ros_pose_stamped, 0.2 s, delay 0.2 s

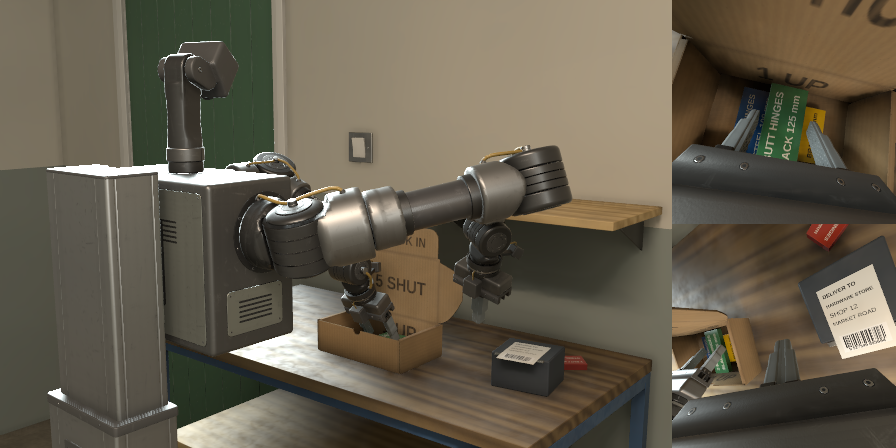R 595 -248 139, 30 26 -92, 0 -96 -28, 0. L 596 14 46, 53 0 -85, 0 -100 0, 67. Base. Camera -759 -1103 598, 72 67 -17, 68 -73 -1
right_pose: {position: {x: 0.5949, y: -0.2478, z: 0.1385}, orientation: {x: -0.979, y: 0.020, z: -0.152, w: 0.137}}
right_gripper: {position: 0.0000}
left_pose: {position: {x: 0.5956, y: 0.0139, z: 0.0460}, orientation: {x: -0.961, y: -0.001, z: -0.275, w: 0.001}}
left_gripper: {position: 0.0670}
base: {forward: 0.0000, left: 0.0000, turn_left: 0.000}

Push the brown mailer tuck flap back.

right_pose: {position: {x: 0.5949, y: -0.2477, z: 0.1386}, orientation: {x: -0.979, y: 0.020, z: -0.152, w: 0.137}}
left_pose: {position: {x: 0.5958, y: 0.0140, z: 0.1025}, orientation: {x: -0.961, y: -0.001, z: -0.275, w: 0.001}}
left_gripper: {position: 0.0675}
base: {forward: 0.0001, left: 0.0000, turn_left: 0.000}
